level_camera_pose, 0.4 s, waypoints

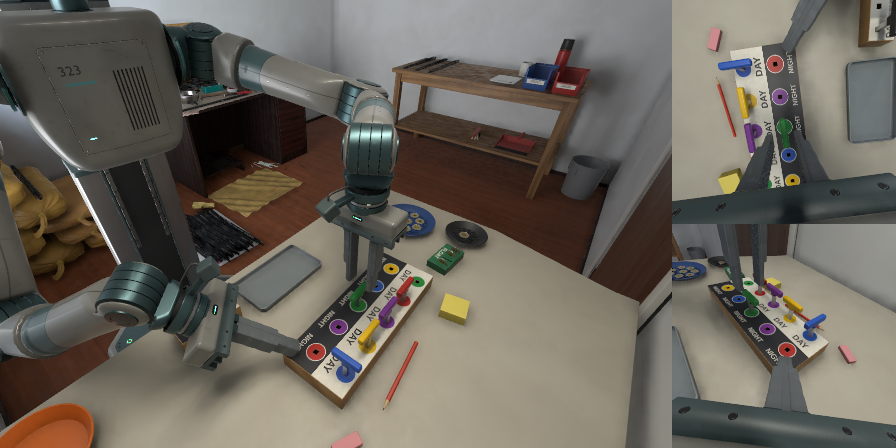R -76 511 333, 77 63 10, 13 0 -99, 0. L 51 451 440, 0 100 0, -79 0 61, 34. Camera 1343, 0 59 80, 100 -1 0
R481628333577563510513500401000 L513613360500600500421500561034

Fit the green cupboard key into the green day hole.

R481629333576564510513500401000 L512621360500600500421500561034
